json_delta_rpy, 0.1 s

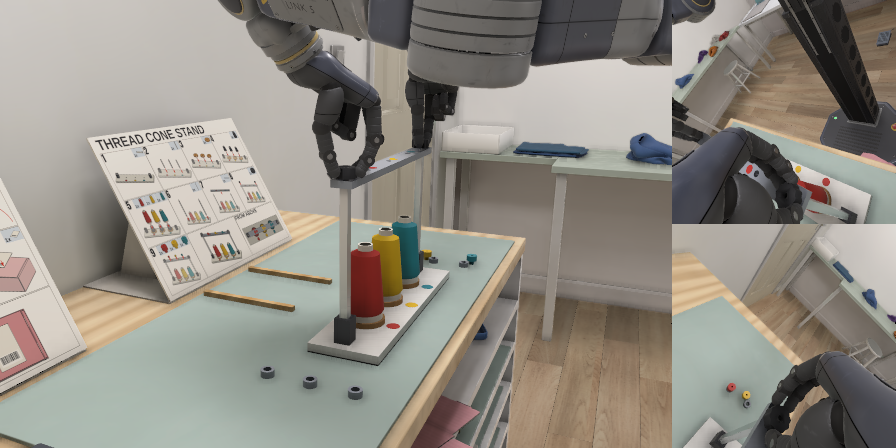R 426 -46 250, 0 0 -100, 17 -99 0, 24, tips 14 27 124, 24 65 125, 6 66 125, -10 43 56, -22 41 51. L 420 268 249, 1 0 -100, 59 80 0, 18, tips 15 -29 124, 24 -60 125, 7 -64 125, -10 -43 56, -22 -42 51. Base. Camera 117 961 372, 40 -88 -25, -91 -42 0

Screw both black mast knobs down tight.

{"right": {"position": {"x": -0.3, "y": 0.0, "z": 0.1}, "grip": 0.29, "thumb": {"thumb_x": -0.4, "thumb_y": -1.8, "thumb_z": 0.2}}, "left": {"position": {"x": -0.3, "y": 0.0, "z": 0.1}, "grip": 0.04, "thumb": {"thumb_x": 0.0, "thumb_y": 3.0, "thumb_z": 1.0}, "index": {"index_x": 0.0, "index_y": -1.0, "index_z": 1.0}, "middle": {"middle_x": -0.3, "middle_y": -2.2, "middle_z": 1.8}}}
